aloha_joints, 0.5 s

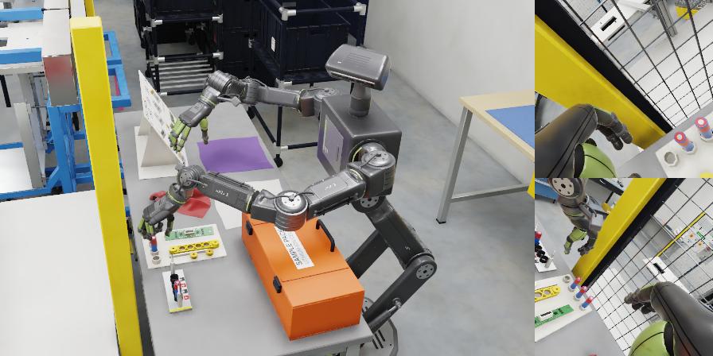R joints 81 43 -55 105 68 -78 27, 539 -131 273, 16 8 -98, 85 49 18, 96, tips 15 -12 123, 21 106 124, 4 106 125, -13 107 122, -28 104 102. L joints 85 23 -77 62 57 -69 42, 686 140 140, -1 0 -100, -100 0 1, 36, tips 15 -21 124, 24 -72 125, 7 -73 125, -10 -40 66, -21 -39 59. Torso joints 420. Base. Camera 758 1541 1257, -23 -80 -55, -97 25 3
[1.476, 0.393, -1.343, 1.088, 0.992, -1.198, 0.726, 0.38, 0.015, -0.021, 0.124, 0.024, -0.072, 0.125, 0.007, -0.073, 0.125, -0.010, -0.040, 0.066, -0.021, -0.039, 0.059, 1.414, 0.749, -0.953, 1.841, 1.193, -1.362, 0.468, 1.00, 0.015, -0.012, 0.123, 0.021, 0.106, 0.124, 0.004, 0.106, 0.125, -0.013, 0.107, 0.122, -0.028, 0.104, 0.102, 0.420, 0.000, 0.000, 0.000]

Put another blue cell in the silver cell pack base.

[1.457, 0.212, -1.351, 0.927, 0.934, -1.168, 0.763, 0.37, 0.015, -0.021, 0.124, 0.024, -0.072, 0.126, 0.007, -0.073, 0.125, -0.010, -0.040, 0.066, -0.021, -0.039, 0.059, 1.413, 0.749, -0.953, 1.842, 1.193, -1.362, 0.468, 1.00, 0.015, -0.012, 0.123, 0.021, 0.106, 0.124, 0.004, 0.106, 0.125, -0.013, 0.107, 0.122, -0.028, 0.104, 0.102, 0.420, 0.000, 0.000, 0.000]
